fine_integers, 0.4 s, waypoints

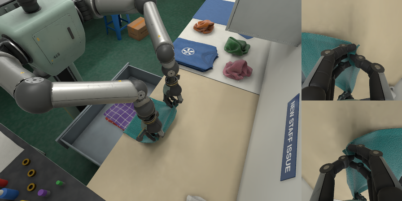R 672 -83 868, 18 3 -98, -98 1 -18, 1, tips 0 -5 142, 23 1 143, 0 14 148, -23 -1 142. L 669 125 871, 17 -3 -99, 99 1 17, 2, tips 0 5 142, 23 1 142, 0 -14 147, -23 -4 144. Base. Camera 832 -357 1592, -32 49 -81, 87 49 -4
67154,-8335,86776,-21013,21218,-1550,114,0,-451,14237,2303,54,14325,0,1432,14783,-2303,-86,14226,66909,12468,87118,21128,21273,1445,164,0,499,14194,2303,55,14234,0,-1435,14737,-2303,-411,14394,0,0,0

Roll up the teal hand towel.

66131,-8321,91411,-20526,20733,-2287,0,0,1191,13219,2303,-372,14148,0,-409,14125,-2303,-340,14139,65898,12477,91479,20603,20844,2215,0,0,-1048,13265,2303,256,14134,0,258,14116,-2303,172,14106,-5,1,-1
